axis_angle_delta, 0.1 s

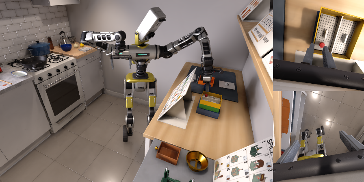R 365 -173 1185, 0 0 -100, 0 -100 0, 110. L 441 448 1027, 11 18 -98, 85 -53 0, 24. Base. Camera 1391 -140 1632, -84 6 -53, 7 100 0

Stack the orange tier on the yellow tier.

right position: 0.0 0.0 0.0
left position: -4.4 1.9 0.5; rotation: -0.85 0.52 0.00 2.5
base: 0.0 0.0 0.0
